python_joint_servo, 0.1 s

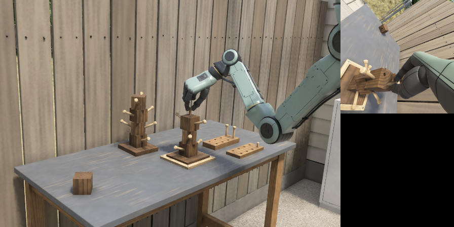R joints 1 31 107 36 -103 -69, 681 112 227, 43 -2 -90, 17 98 5, 0, tips 21 44 148, 21 69 150, 8 54 78, -13 51 69. Torso joints 673. Camera -493 1048 569, 79 -56 -24, -57 -82 4
arm.servo_j([0.013, 0.542, 1.864, 0.635, -1.792, -1.207])
arm.gripper.move(0.000)
arm.move_thumb(0.021, 0.044, 0.148)
arm.move_index(0.021, 0.069, 0.150)
arm.move_middle(0.008, 0.054, 0.078)
arm.move_ring(-0.013, 0.051, 0.069)
torso.move(0.673)

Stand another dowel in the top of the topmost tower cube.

arm.servo_j([0.013, 0.537, 1.862, 0.634, -1.786, -1.211])
arm.move_thumb(0.020, 0.048, 0.147)
arm.move_index(0.022, 0.065, 0.149)
